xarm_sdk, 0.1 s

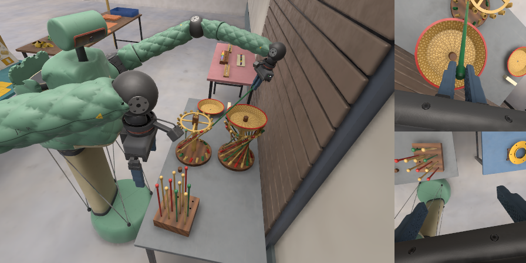R 496 -551 1446, 0 0 -100, 0 -100 0, 110. L 898 147 1326, -28 5 -96, -30 94 14, 15. Base. Camera 631 -890 1868, -2 75 -66, 100 7 5
right.set_servo_cartesian([496.1, -551.0, 1446.0, -179.9, 0.1, 0.0])
right.set_gripper_position(850)
left.set_servo_cartesian([898.0, 147.0, 1326.4, 171.9, -14.5, -160.2])
left.set_gripper_position(113)
base.move(0.0, 0.0, 0.0)

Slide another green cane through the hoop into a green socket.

right.set_servo_cartesian([495.9, -550.4, 1446.3, -180.0, 0.1, 0.0])
left.set_servo_cartesian([886.0, 148.4, 1308.5, 172.3, -14.5, -159.9])
left.set_gripper_position(66)
base.move(0.1, -0.1, 0.0)
